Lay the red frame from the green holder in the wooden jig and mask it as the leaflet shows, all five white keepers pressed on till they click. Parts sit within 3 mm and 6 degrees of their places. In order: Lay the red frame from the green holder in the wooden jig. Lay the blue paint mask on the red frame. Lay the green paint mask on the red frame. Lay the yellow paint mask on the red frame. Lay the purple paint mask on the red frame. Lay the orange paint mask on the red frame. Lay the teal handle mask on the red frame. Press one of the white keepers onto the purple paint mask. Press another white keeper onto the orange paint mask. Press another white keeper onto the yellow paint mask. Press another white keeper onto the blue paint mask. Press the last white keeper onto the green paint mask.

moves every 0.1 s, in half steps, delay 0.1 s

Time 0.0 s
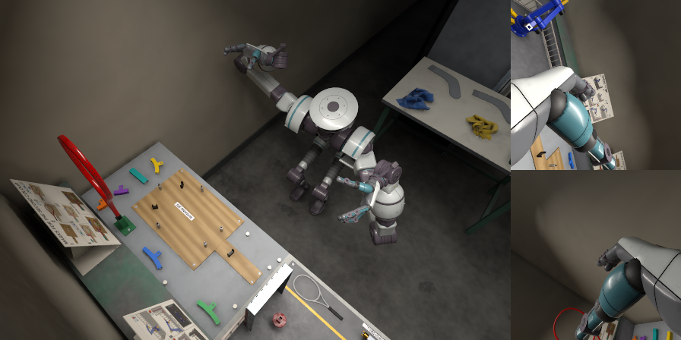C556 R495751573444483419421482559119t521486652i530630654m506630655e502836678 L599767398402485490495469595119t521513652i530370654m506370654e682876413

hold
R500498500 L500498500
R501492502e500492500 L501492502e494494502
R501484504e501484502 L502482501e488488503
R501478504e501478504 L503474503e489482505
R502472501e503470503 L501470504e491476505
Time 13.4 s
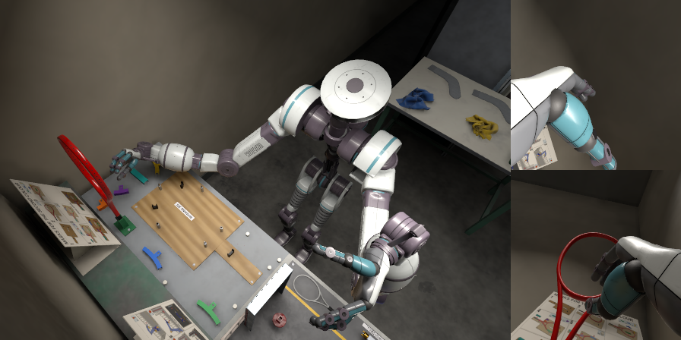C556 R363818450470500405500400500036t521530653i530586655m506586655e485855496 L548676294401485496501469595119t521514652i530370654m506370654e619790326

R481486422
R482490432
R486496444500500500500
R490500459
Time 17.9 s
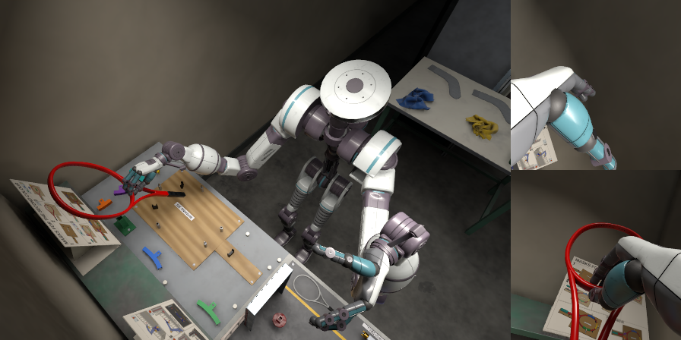C556 R389811424453556432453419465007t521549652i529576655m506576654e508873500 L548676294401485496501469595119t521514652i530370654m506370654e619790326

R588576495514536471500e574534524
R588578495510536470500e569528521
R590580493508538471500e561524524
R587580491506540471500e549518525
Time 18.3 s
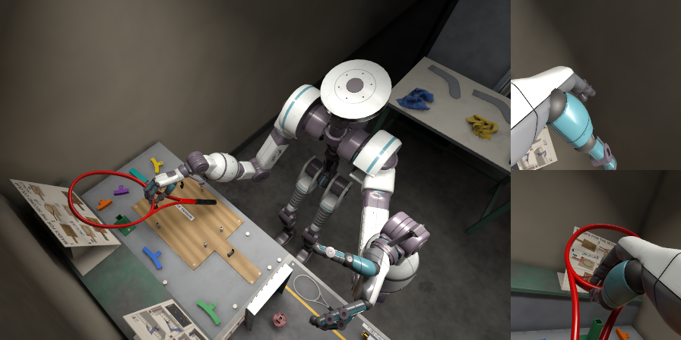C556 R411830423451574453426437478007t521549652i529576655m506576654e525881504 L548676294401485496501469595119t521514652i530370654m506370654e619790326

R585578492502540470500e535512525
R585578492500540471500e527508521
R583580492498540471500e521506515
R579576493496540472500e513502509
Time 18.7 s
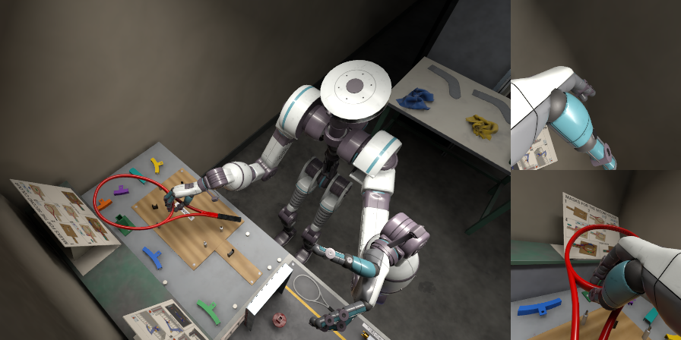C556 R429847422456583466411454503007t521549652i529576655m506576654e535884509 L548676294401485496501469595119t521514652i530370654m506370654e619790326

R577574494494540473500e504500505
R574570495492542473500e495498504
R572570496490542474500e491498498
R565562495489542476500e520504475
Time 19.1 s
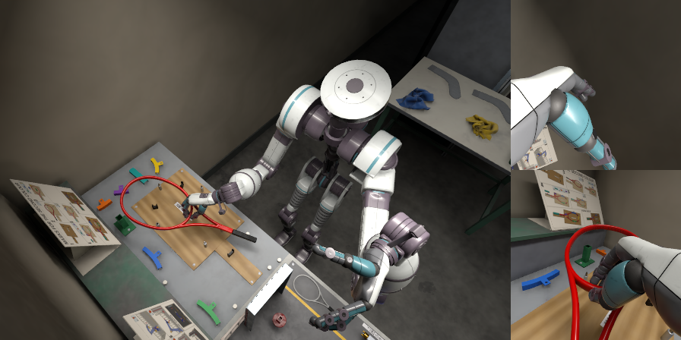C556 R446863421462588472410473534007t521549652i529576655m506576654e538885512 L548676294401485496501469595119t521514652i530370654m506370654e619790326

R560556497487542479500i501480493m500490496e554508451
R551544496488538481500
R541534496489534484500
R524520497493520490500
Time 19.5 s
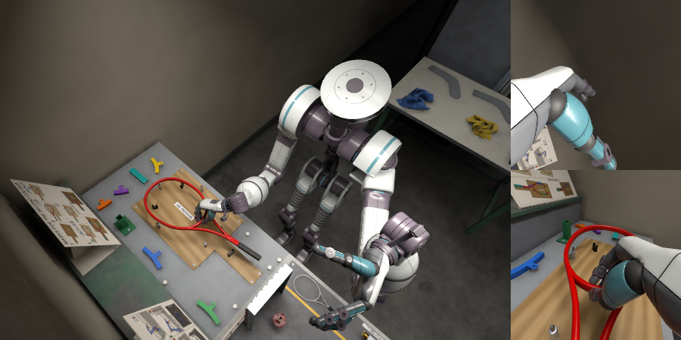C556 R458873420466590472422490562007t521549652i531576655m506577655e548887505 L548676294401485496501469595119t521514652i530370654m506370654e619790326

hold
hold
R498500501504500499500
R500500500
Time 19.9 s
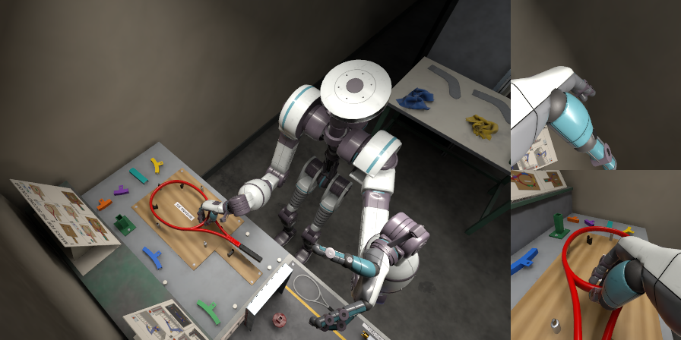C556 R460875420468590472425494566007t521549652i531576655m506577655e553887500 L548676294401485496501469595119t521514652i530370654m506370654e619790326

Rt503525490m500489495
hold
hold
R499502496501504502500
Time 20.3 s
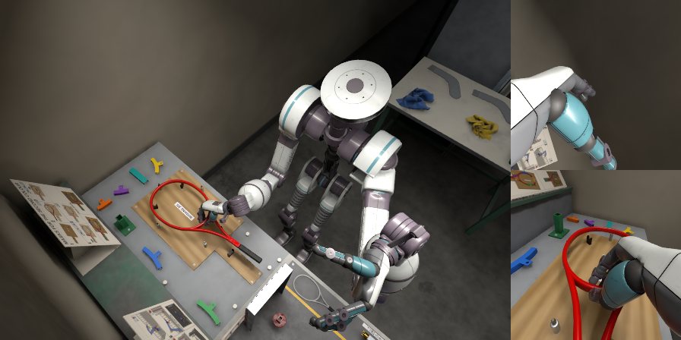C556 R460875420468591473425494566007t521549652i531576655m506577655e552887500 L548676294401485496501469595119t521514652i530370654m506370654e619790326

R496504495504506505500
R496508493504508507500
R498516492504508505500t505525490i498483493
R498526492504508505500
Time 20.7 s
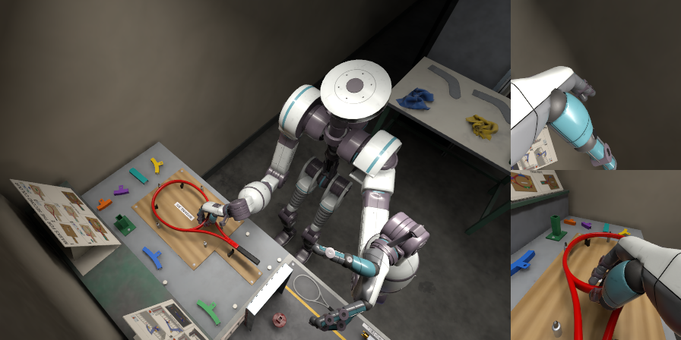C556 R459876419463590476429490570006t521549653i531574655m505577655e552887499 L548676294401485496501469595119t521514652i530370654m506370654e619790326

R496532493504508507500e502500501
R498536494504506505500e502502506
R499534498
R500528500
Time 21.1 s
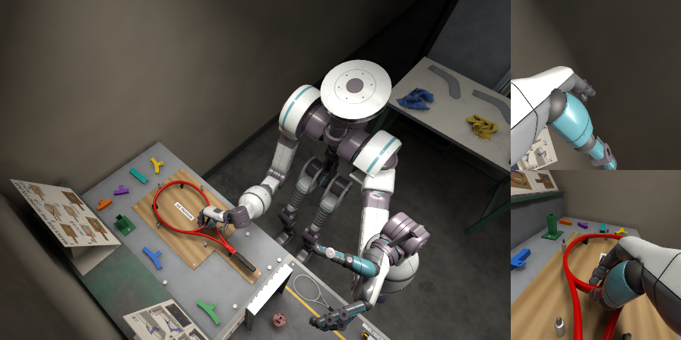C556 R458884418459589480433485573006t520549653i530574654m505576655e553887498 L548676294401485496501469595119t521514652i530370654m506370654e619790326

R500520500
R500516500
R501516502
R501514502t506526489m501489495
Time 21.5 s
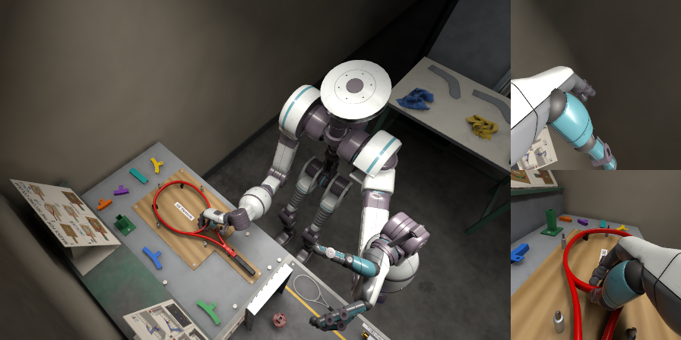C556 R458888418459589480433485573006t520548653i530573654m505576655e555887500 L548676294401485496501469595119t521514652i530370654m506370654e619790326

R498512501
R500512500
R502512499
R502514499
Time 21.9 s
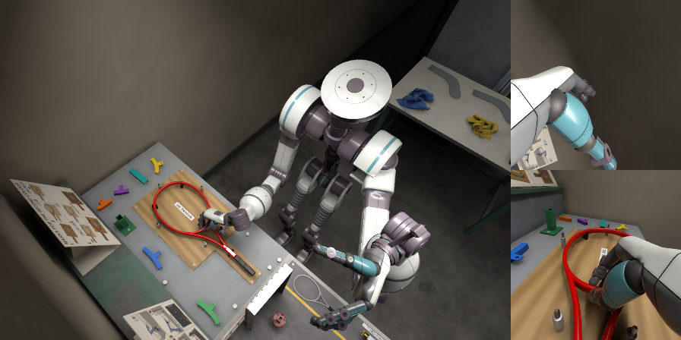C556 R458889418458589480433485573006t521548653i530573654m506576655e555887500 L548676294401485496501469595119t521514652i530370654m506370654e619790326

R500514500
hold
hold
R500504500
R500494500499500498500
